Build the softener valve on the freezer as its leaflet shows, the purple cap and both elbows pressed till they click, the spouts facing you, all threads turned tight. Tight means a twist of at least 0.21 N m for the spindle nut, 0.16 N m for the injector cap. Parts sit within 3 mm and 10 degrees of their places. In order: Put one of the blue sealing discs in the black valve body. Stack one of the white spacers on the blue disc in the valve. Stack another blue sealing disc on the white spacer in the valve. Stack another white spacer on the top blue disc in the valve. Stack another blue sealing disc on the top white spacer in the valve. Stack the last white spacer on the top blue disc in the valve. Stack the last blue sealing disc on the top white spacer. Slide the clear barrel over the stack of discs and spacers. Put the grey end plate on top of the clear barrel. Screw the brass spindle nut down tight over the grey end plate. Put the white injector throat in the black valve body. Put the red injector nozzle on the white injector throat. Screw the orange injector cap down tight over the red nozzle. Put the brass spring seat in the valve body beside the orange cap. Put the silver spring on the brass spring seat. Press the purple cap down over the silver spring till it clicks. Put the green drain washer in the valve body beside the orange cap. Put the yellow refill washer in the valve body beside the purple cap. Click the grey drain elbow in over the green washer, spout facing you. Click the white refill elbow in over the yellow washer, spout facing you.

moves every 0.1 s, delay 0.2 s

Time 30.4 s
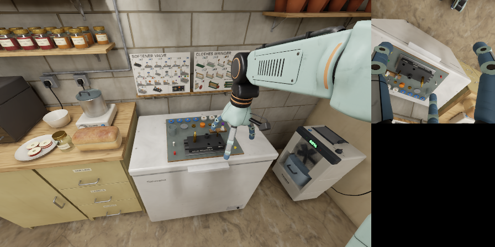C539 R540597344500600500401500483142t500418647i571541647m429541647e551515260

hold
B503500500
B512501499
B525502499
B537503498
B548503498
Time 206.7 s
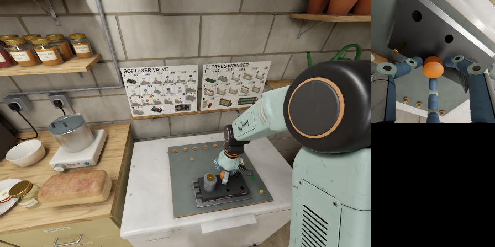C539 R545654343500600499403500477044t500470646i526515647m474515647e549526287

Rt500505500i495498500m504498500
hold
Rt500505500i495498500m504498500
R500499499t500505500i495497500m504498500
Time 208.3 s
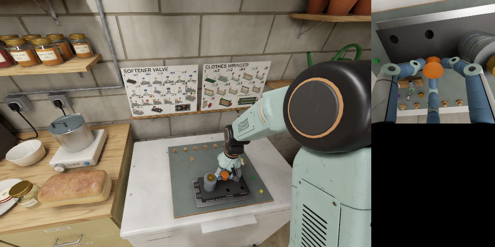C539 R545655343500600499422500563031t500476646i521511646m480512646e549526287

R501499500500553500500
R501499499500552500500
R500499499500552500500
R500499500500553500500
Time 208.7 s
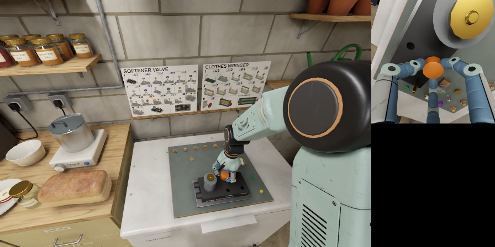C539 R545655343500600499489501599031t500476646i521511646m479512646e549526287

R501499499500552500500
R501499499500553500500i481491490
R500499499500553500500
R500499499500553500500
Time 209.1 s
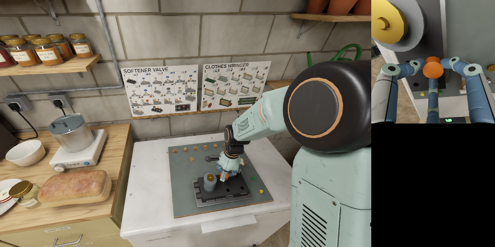C539 R545655343500600499563500578031t500476646i521511646m480512646e549526287

R501499499500554500500
R501499499500552500500
R500499500500549500500i479493490m515487491
R500499500500531500500
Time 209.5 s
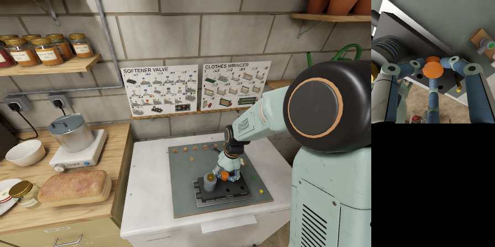C539 R545655343500600499599500510032t500476646i523509646m482514646e549526287

Ri477496490m512484492
Ri476498490m511482492
R501499500500501500500
Rt500511496i483495493m511489494
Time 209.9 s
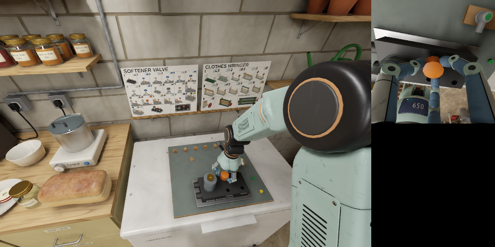C539 R545655343500600499599500484032t500476646i523508646m482515646e549526287

R500498500t500504498i494499498m503495498
Rt500499500i501501500m499501500
R500497500t500497500i503502500m497501500
R500495500t500496500i504503500m496502500
R501488504500498500500t500494500i504505500m493501500
R503482509500495500500t500496500i502505500m494500500
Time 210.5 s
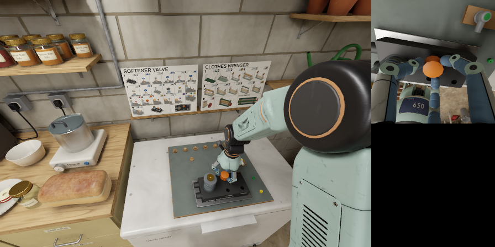C539 R545654343500600499599500483039t500472646i526510646m479517646e549525286

R505486519500490500500m496499500
R507493528500485499500i500502500
R508499533500482499500m499499500
R508502534500481500500i500501500
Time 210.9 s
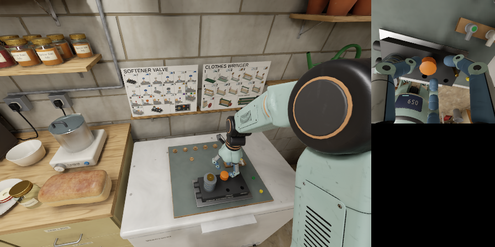C539 R546648351500600499600500497047t500468646i528514646m474517646e550526288

R508505533500481500500
R508507533500481500500
R508509532501481500500
R508510532501482500500
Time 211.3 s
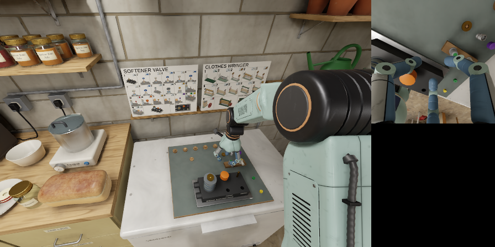C539 R549650366500600499597500526047t500468646i528515646m473516646e551533298

R508511532501482500500
R507512531500482500500
R507515531500482500500
R506517527501484500500
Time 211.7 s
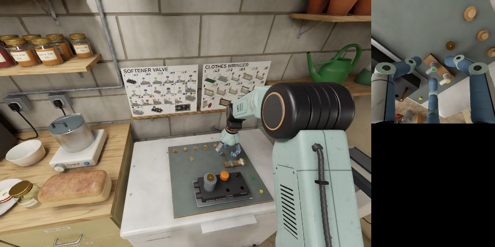C539 R553655380500600499586500551047t500468646i528515646m473516646e552543308

R504517518501490500500
R502514509
R501508503
hold
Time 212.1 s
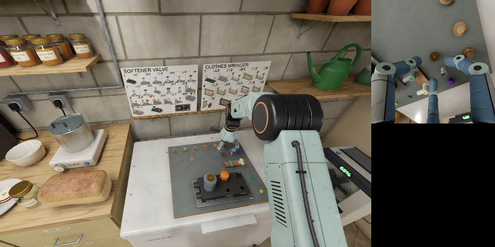C539 R554662388500600499577501564047t500468646i528515646m473516646e553551315

hold
R500500500
R500501500500499500500t500505500i496498500m503498500
R499506500
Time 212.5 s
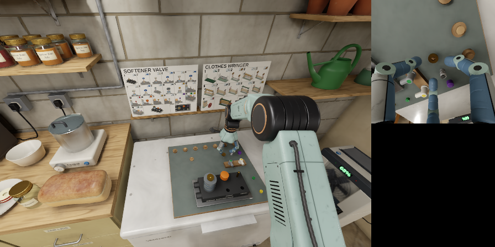C539 R554662388500600499577500564047t500468646i528515646m473516646e553552316

R499512501i496498500m503498500
R499518501
R500521500t500505499i493497498m506496498
R500517500t500501500i498499500m501499500
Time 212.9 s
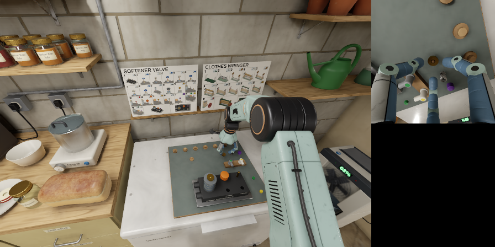C539 R554667388500600499576500565038t500473646i524513646m476514646e553554317

R500511500t500504499i495497498m505497499
R500505500t500498501i502501501m499501501
hold
hold
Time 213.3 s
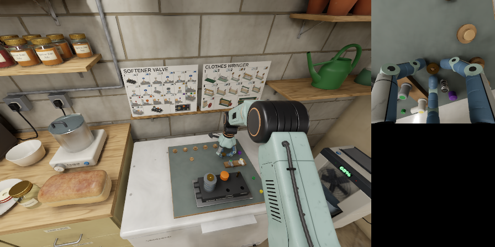C539 R554672388500600499576500565030t500476646i520511645m480512645e553557319

Rt500499500
Rt500506500i496498501m503498501
Rt500506500i496498500
Rt500505500i495497500m504497500
Rt500506500i495497500m505497500
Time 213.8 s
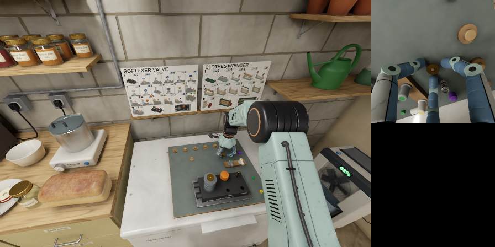C539 R554672388500600499576500565029t500479647i520511647m480512647e553557319

Rt500505500i495497500m505497500
Rt500505500i495497500m505497500
Rt500502498i497498498m503498498
Rt500505497i493496496m507496496
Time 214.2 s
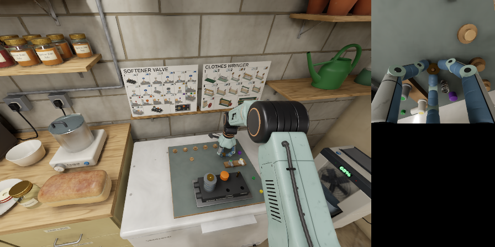C539 R554672388500600499576500565020t500483647i516509648m484509648e553557319

R500500500
R500496500i494497497
R500492500m506497497
R500486498
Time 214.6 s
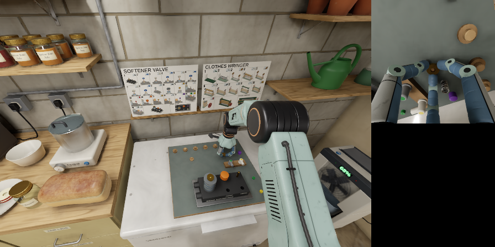C539 R554672388500600499576500565019t500483646i515508647m484509647e553557319

R501481494
R503477484
R504476472
R505475463
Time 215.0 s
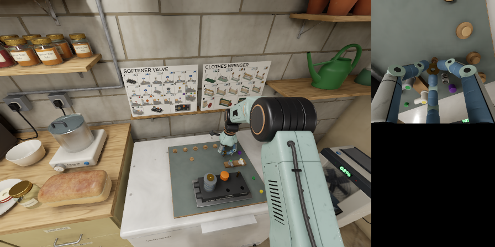C539 R555664385500600500576500565019t500483646i515508647m484509647e553550314

R506477459
R507478456
R507479455
R507482454
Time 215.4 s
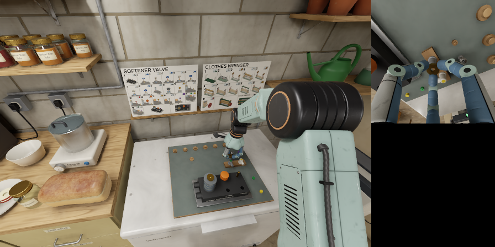C539 R558654368500600500576500565019t500483646i515508647m484509647e554536301

R506486456
R505493465
R504500475
R503506486
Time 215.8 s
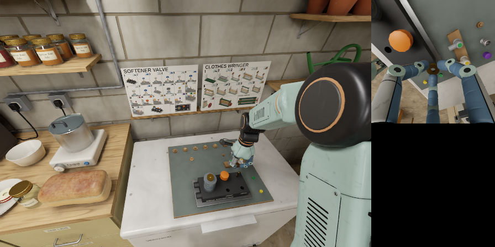C539 R561648350500600500576500565019t500483646i515508647m484509647e555526287

R501507495
R500505500
hold
hold
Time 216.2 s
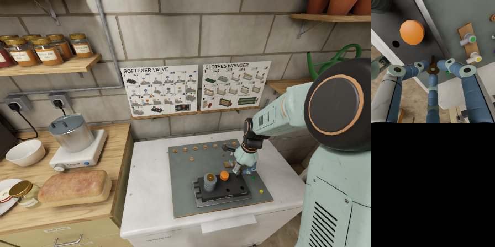C539 R561650346500600499576500565019t500483646i515508647m484509647e555525286

hold
R499501500
R499503500
R499507500
R500511500
R500515500
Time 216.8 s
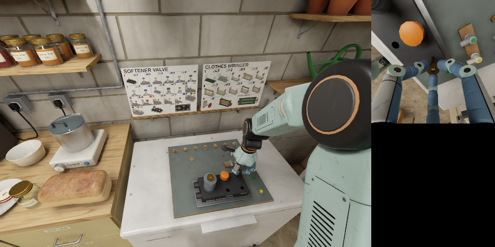C539 R561651347500600499576500565019t500483646i515508647m484509647e555526287

R500518500
R500515500
R500510500m506496497
R500505500
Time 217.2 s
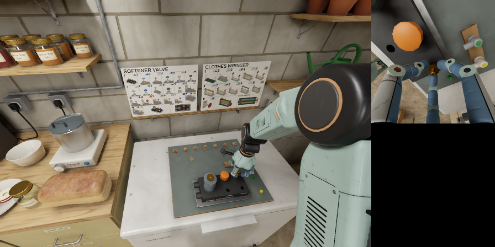C539 R561658346500600499576500565019t500483646i515508647m484509647e555529292

hold
hold
hold
R500499500t500502499i497499499m503498499
